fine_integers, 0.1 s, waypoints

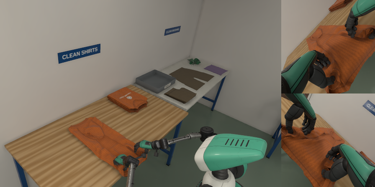R 611 -84 828, 29 11 -95, 90 31 31, 40, tips 15 19 124, 21 74 125, 4 74 126, -13 75 122, -27 77 110. L 621 84 825, 9 -3 -100, -95 30 -10, 40, tips 15 -19 124, 21 -74 125, 4 -74 125, -12 -75 122, -28 -77 109. Base. Camera 48 806 1964, 49 -70 -51, -77 -62 11
61072,-8361,82814,16971,23959,3911,4007,1472,1927,12424,2102,7430,12519,415,7437,12554,-1255,7503,12194,-2714,7658,10953,62053,8376,82478,-18193,24897,-1231,4014,1489,-1902,12407,2098,-7421,12532,412,-7413,12484,-1232,-7454,12176,-2786,-7680,10905,0,0,0

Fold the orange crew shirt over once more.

60820,-8405,82769,16965,23946,3966,3049,1467,2438,12421,2104,7111,12517,415,6837,12554,-1255,6903,12194,-2712,7418,10953,61789,8464,82434,-18190,24895,-1224,3164,1487,-2335,12406,2099,-7002,12531,411,-7097,12484,-1232,-6954,12176,-2786,-7080,10905,39,0,0
